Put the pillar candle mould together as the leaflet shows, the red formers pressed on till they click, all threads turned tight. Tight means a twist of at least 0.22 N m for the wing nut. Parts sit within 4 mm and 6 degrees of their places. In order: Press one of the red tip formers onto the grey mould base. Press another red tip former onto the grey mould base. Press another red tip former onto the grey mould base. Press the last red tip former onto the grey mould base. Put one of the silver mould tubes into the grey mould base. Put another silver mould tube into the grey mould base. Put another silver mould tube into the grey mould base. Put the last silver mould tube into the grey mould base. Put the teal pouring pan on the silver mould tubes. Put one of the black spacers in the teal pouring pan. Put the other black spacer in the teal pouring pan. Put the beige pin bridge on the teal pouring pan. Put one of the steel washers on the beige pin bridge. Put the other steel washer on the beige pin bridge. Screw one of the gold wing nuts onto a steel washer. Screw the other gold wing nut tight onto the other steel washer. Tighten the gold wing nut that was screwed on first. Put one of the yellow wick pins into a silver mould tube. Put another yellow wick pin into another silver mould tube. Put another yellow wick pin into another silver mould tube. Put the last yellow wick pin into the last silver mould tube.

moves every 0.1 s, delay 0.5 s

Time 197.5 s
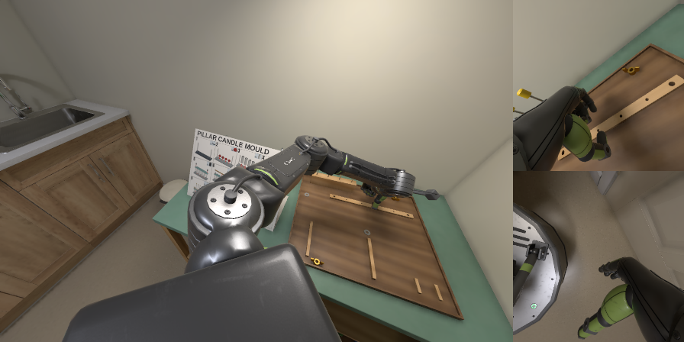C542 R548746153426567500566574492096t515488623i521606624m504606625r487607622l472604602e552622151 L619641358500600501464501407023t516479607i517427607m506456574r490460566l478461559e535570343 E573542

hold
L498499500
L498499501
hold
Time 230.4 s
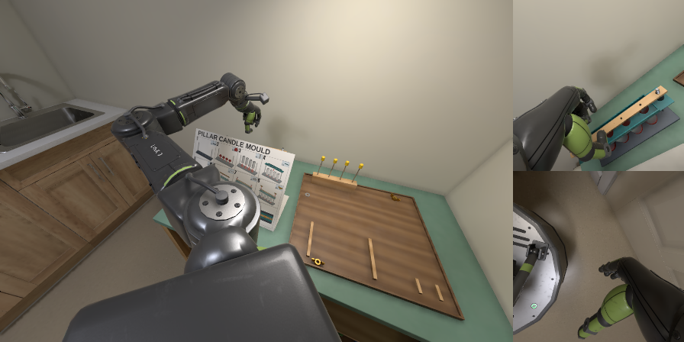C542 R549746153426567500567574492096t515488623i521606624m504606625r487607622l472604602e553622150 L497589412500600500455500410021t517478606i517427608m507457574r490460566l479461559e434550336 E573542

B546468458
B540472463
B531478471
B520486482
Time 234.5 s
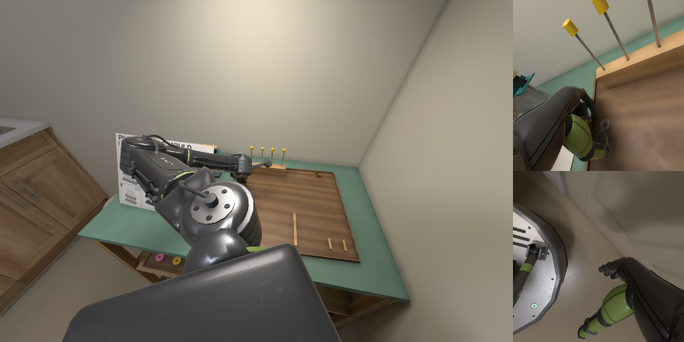C542 R549746154426567500567574492096t515488623i521606624m504606625r487607622l472604602e553622151 L485647390499600503527503404021t517478606i517427608m507457574r490460566l479461559e431563333 E573542

L500501500
hold
Lt500501501
hold
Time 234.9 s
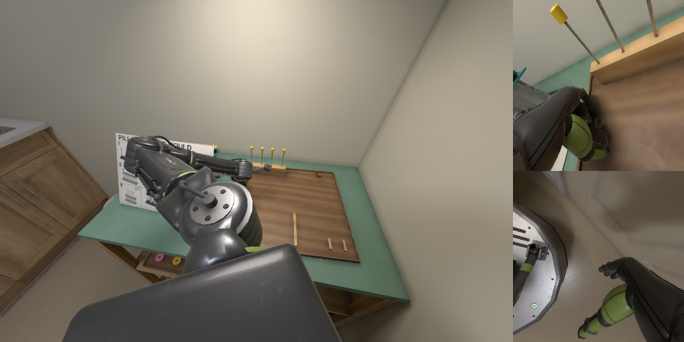C542 R549746153426567500567574492096t515488623i521606624m504606625r487607622l472604602e553622151 L485651390499600503527503404021t517478606i517427608m507457574r490460566l479461559e433564334 E573542

Lt501496501i501505500
hold
Li501505500
L500500500i500505500
Lt500498500i500505500
Lt500497500i500505500
Lt501497500i501505500
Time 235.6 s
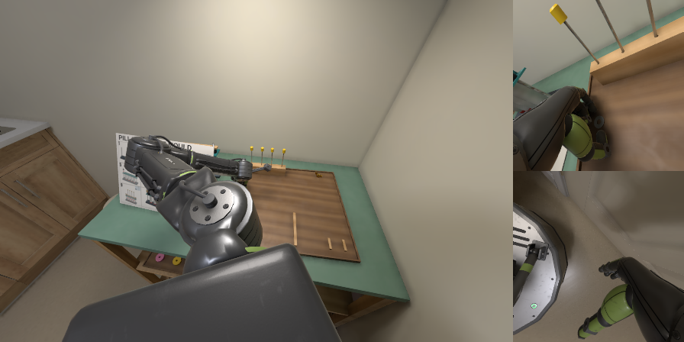C542 R549746154426567500567574492096t515488623i521606624m504606625r487607622l472604602e553622151 L485651390499600503527503404021t516478606i517429608m507457574r490460566l479461559e433564334 E573542

Lt501496500i501505500
Lt501496500i501505500
Lt500499500i500501499
Lt500498499i500503498m500500499r500500499l500500499
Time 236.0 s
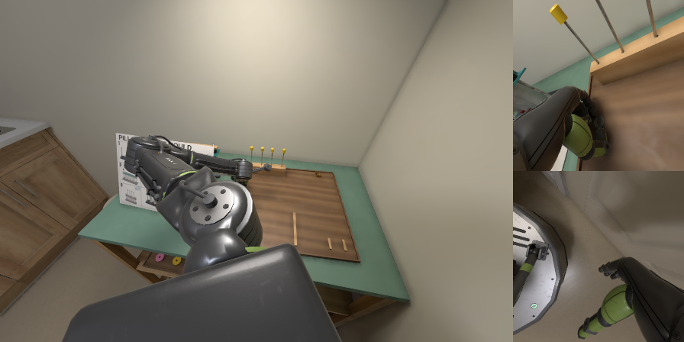C542 R549746154426567500567574492096t515488623i521606624m504606625r487607622l472604602e553622151 L485651390499600503527503404014t517475606i518436608m507457574r490460566l479461559e433564334 E573542

Lt500495498i501506497m500500497r500500497l500500497
Lt500495498i501507497l501500497
Lm500500497r500500497
Li501507496m500500497r500500497l501499498
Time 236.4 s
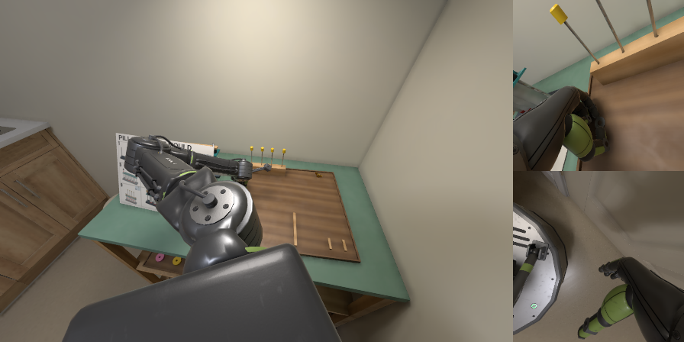C542 R549746154426567500567574492096t515488623i521606624m504606625r487607622l472604602e553622151 L485651390499600503527503404009t517472606i518440608m507457574r490460566l479461559e433564334 E573542

Lm500500497l501499498
Lm500500497r500500497l500500498
Lm500500497l500500498
Lm500500497r500499497l500500498
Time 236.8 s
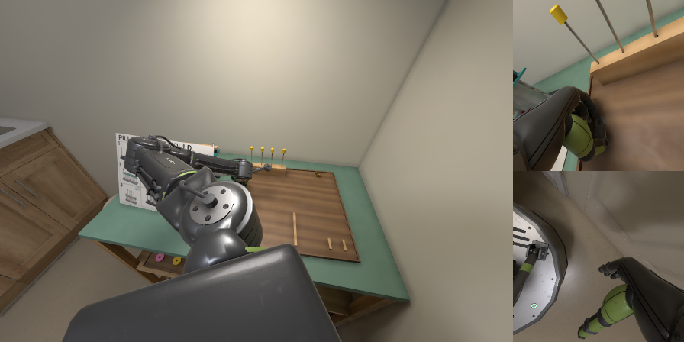C542 R549746154426567500567574492096t515488623i521606624m504606625r487607622l472604602e553622151 L485651390499600503527503404008t518471607i518439609m507456571r490460564l479461557e433564334 E573542

hold
Lm500499498r500499498l500499498
hold
hold
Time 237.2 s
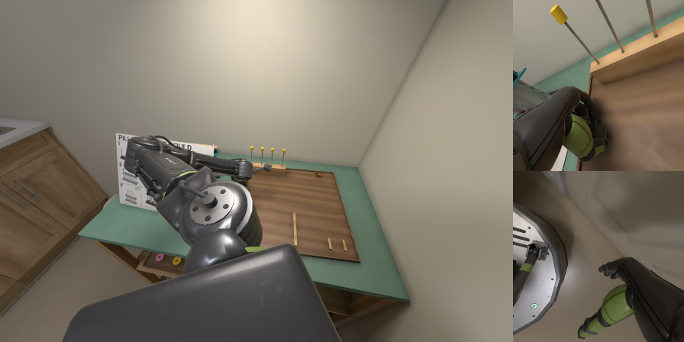C542 R549746154426567500567574492096t515488623i521606624m504606625r487607622l472604602e553622151 L485651390499600503527503404008t518470607i518438609m507456567r490460560l479460554e433564334 E573542

L501495500t499497498m500499499r500499499l500499499
L501491499i501506497
L500489499t499499498i501505497r500499499
L500489499t500500498i501504498m500501501r500499500l501500501
L501488499m500501503r500500502l501501502
L501487499m500501504r500500503l501501503
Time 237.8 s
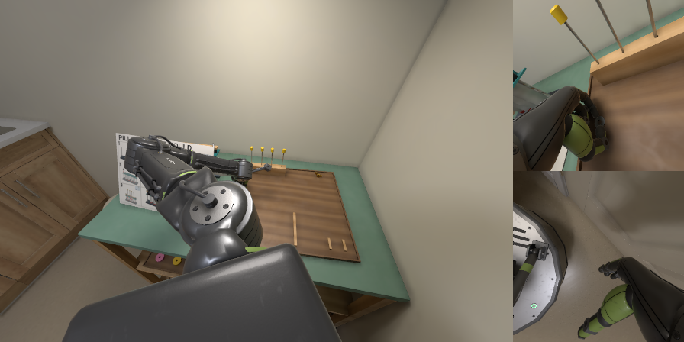C542 R549746154426567500567574492096t515488623i521606624m504606625r487607622l472604602e553622151 L485651390499600503527503404008t518470607i518438608m507455564r490459557l478459551e433564334 E573542

L501491499500500501500r500501503
hold
hold
L501499500
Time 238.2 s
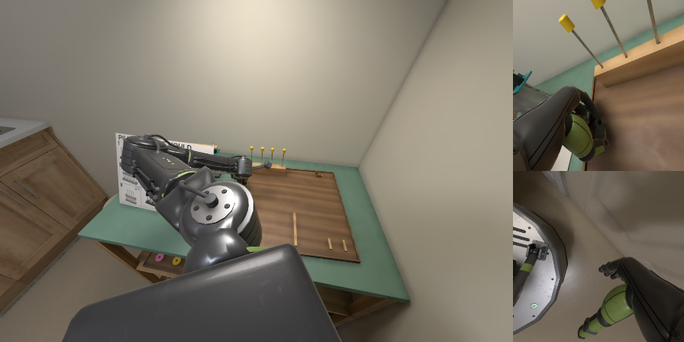C542 R549746153426567500567574492096t515488623i521606624m504606625r487607622l472604602e553622151 L485647390499600503527503404009t517471607i518439608m507455563r490458556l478458551e431563333 E573542

hold
hold
L498485501500498500500
L494470503500495500500
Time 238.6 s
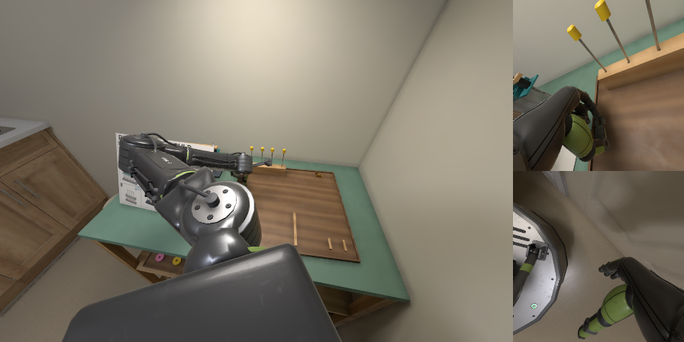C542 R549746153426567500567574492096t515488623i521606624m504606625r487607622l472604602e553622151 L485644390498600503527503404009t518471606i518439608m507456567r490459560l479459554e431562333 E573542

L487460507500492500500
L481456512500489500500e491494490
L475453517500485500500e493496492
L472451519500483500500t499499499e497497496
L470451520500482500500t499498499i501504498
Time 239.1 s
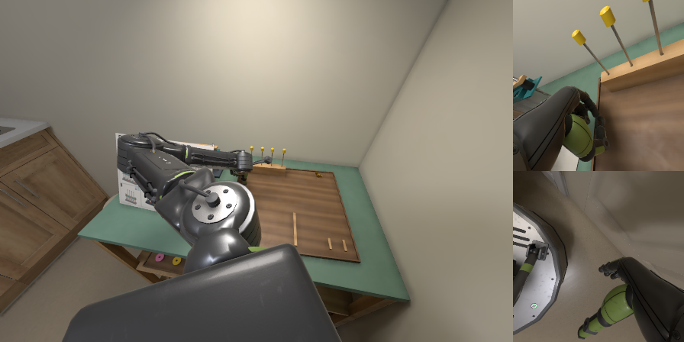C542 R549746153426567500567574492096t515488623i521606624m504606625r487607622l472604602e553622151 L484640390499600503529503404009t518471606i518439608m507456567r490459560l479459554e430561332 E573542

L470453521500482500500i501505498m500500499r499499499
L469457522500484500500t500497499i501506498r499499498l500500499
L470464521500486500500m500500498
L470476521500488501500l500500499
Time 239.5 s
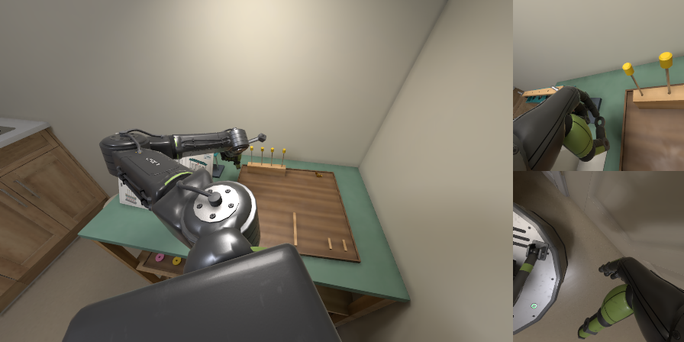C542 R549746154426567500567574492096t515488623i521606624m504606625r487607622l472604602e553622151 L475621397499600503546503411009t518471606i518439608m507456567r490459560l479459554e427559328 E573542

L473489519500491501500
L480502515500494501500
L487509509501496500500
L494507504t499498498i500505497
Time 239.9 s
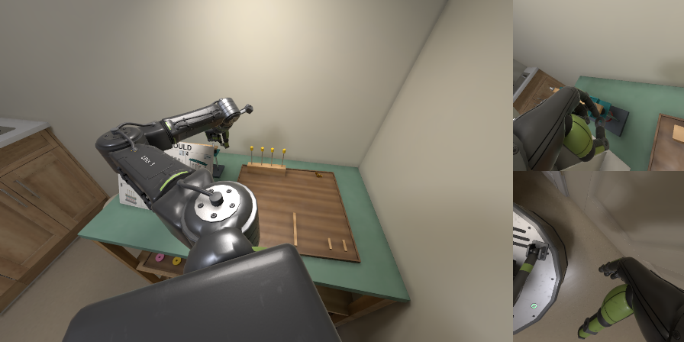C542 R549746153426567500567574492096t515488623i521606624m504606625r487607622l472604602e553622151 L461602406499600502567503426008t517471607i518439609m507456566r490458559l479459553e427556329 E573542

Lt499499498i500504497m500500501
Li501504498m500500502r500500501l500500501
hold
L502500499m500500502r500501502l501501502
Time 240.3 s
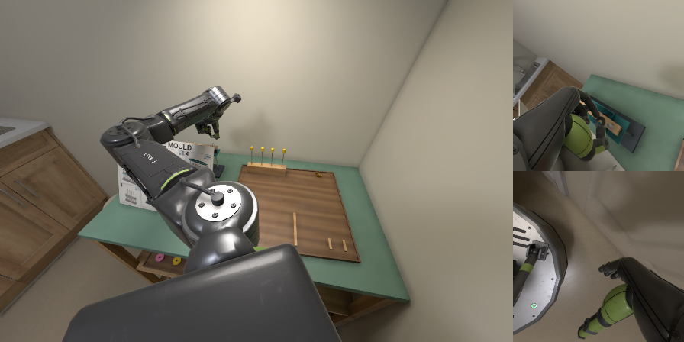C542 R549746153426567500567574492096t515488623i521606624m504606625r487607622l472604602e553622151 L451599414498600501575503434008t518470607i518439609m507456565r490458558l478459553e429554331 E573542

L502505498
L503509497
L502510497
L502510498e500506500
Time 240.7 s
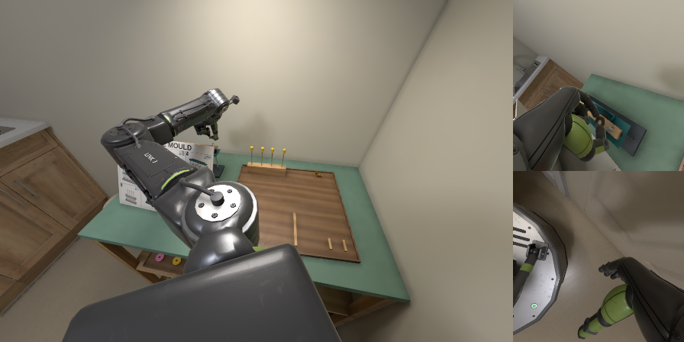C542 R549746153426567500567574492096t515488623i521606624m504606625r487607622l472604602e553622151 L450601414498600502576503435008t517471606i518439608m507456566r490458559l478459553e429555331 E573542

L501507499
L501504499
L501501499
hold
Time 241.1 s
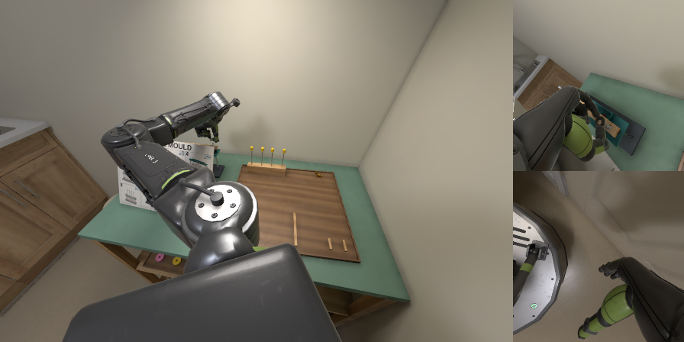C542 R549746153426567500567574492096t515488623i521606624m504606625r487607622l472604602e553622151 L450604414498600502576503435008t517471606i518439609m507456568r490459560l479460555e429555331 E573542

hold
L501501499
L501504500
L501506500
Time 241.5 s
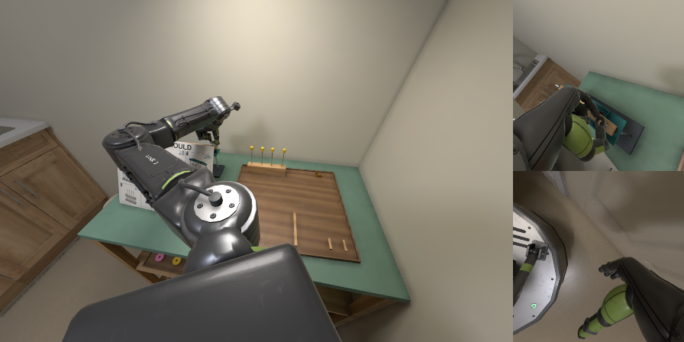C542 R549746153426567500567574492096t515488623i521606624m504606625r487607622l472604602e553622150 L450607414498600502576503435008t517471606i518439609m507456568r490459560l479460555e429557331 E573542

L502507499
L502507499
L501507499
hold
L501500500
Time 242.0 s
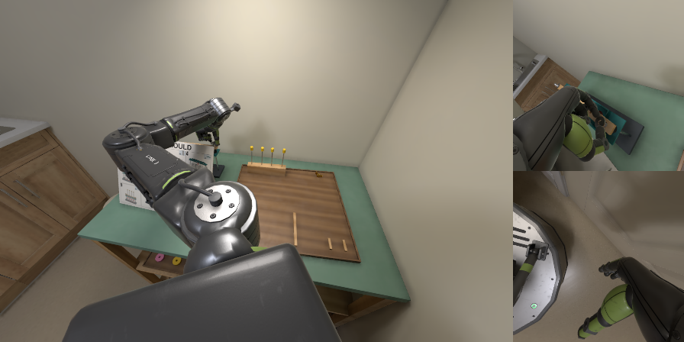C542 R549746153426567500567574492096t515488623i521606624m504606625r487607622l472604602e553622150 L450608414498600502576503435008t517471606i519439609m507456568r490459560l479460555e429557331 E573542

hold
hold
Lt500499499i500503498
Lt500499500i500501500
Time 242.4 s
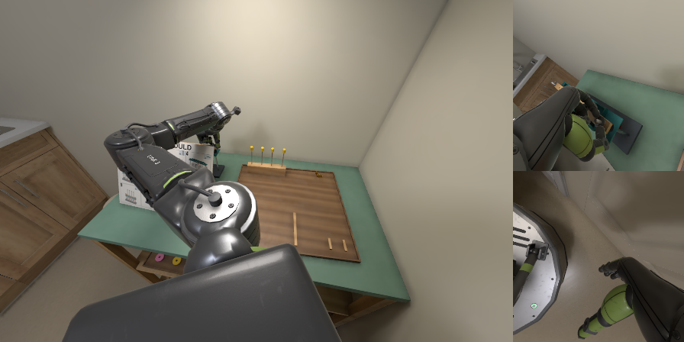C542 R549746153426567500567574492096t515488623i521606624m504606625r487607622l472604602e553622150 L450611413498600502576503435008t517471606i519439609m507456568r490459560l479460555e429557331 E573542

L501499499t500501500i500499500
Lt500504501i500497500
Lt500506500i500494500
Lt500506501i499490500m500500503r500500502l500500502
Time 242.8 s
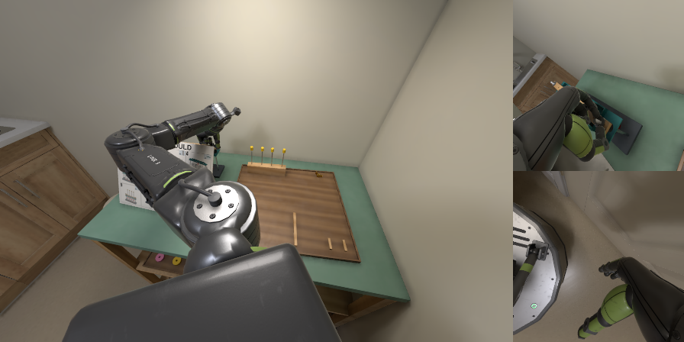C542 R549746153426567500567574492096t515488623i521606624m504606625r487607622l472604602e553622150 L450612414498600502576503435008t517471606i519439609m507456568r490459560l479460555e429557331 E573542

Lt500504499i499493499m500501505r500501503l500501503
Li499496499r500501503l500501504
Lm499500503r500501503
Lr500500502
